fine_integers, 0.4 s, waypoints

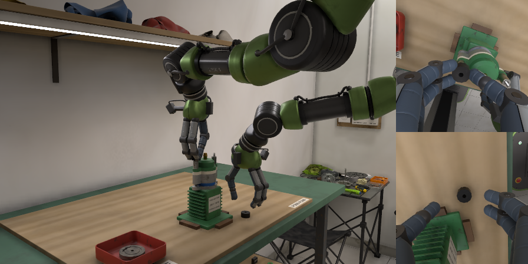R 571 -87 64, 0 0 -100, -99 12 0, 60, tips 0 -39 145, 12 38 147, -12 38 147. L 641 40 199, 0 2 -100, 23 -97 -2, 15, tips 0 17 145, 12 -15 146, -12 -15 146. Base. Camera 60 715 366, 64 -76 -12, -76 -65 0
57124,-8708,6431,-20766,23544,-30,6015,0,-3918,14516,1152,3816,14661,-1151,3799,14671,64057,4007,19920,-30979,-3560,-26,1511,0,1717,14491,1151,-1492,14609,-1151,-1517,14586,0,0,0

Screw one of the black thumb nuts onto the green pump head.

57148,-8667,6418,-20770,23548,-26,6064,0,-3894,14520,1152,3868,14659,-1151,3775,14682,63963,3916,19818,-27710,13667,-438,22,0,865,14178,1152,-765,14364,-1151,-795,14345,-16,7,2
